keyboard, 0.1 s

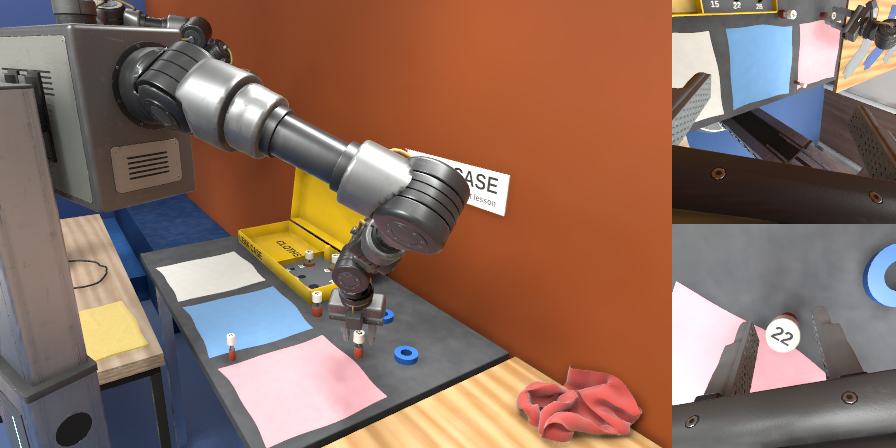R 56 574 878, 8 94 33, 97 0 -23, 44. L -268 171 1350, 39 76 -52, 20 -62 -76, 110. Base. Camera 1427, 0 34 94, 100 -1 0

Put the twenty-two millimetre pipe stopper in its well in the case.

R> x6
